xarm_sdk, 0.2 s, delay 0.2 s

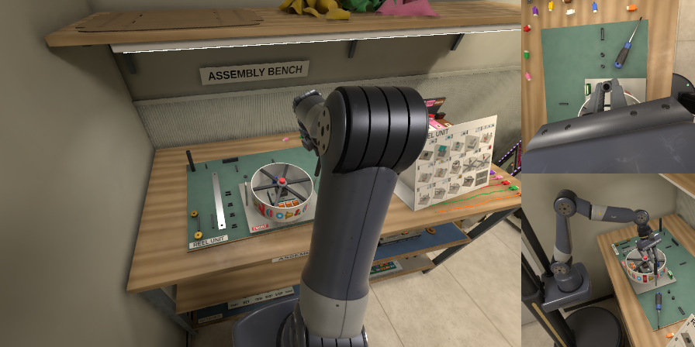R 523 -210 224, 11 -41 -90, -97 -26 0, 16. Base. Camera 20 133 688, 69 -18 -70, -25 -97 0
arm.set_servo_cartesian([522.9, -210.0, 223.5, -179.8, -25.4, -75.0])
arm.set_gripper_position(125)
base.move(0.0, 0.0, 0.0)

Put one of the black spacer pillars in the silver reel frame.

arm.set_servo_cartesian([522.5, -210.2, 168.5, -179.8, -25.4, -75.0])
arm.set_gripper_position(62)
base.move(0.0, -0.1, 0.0)
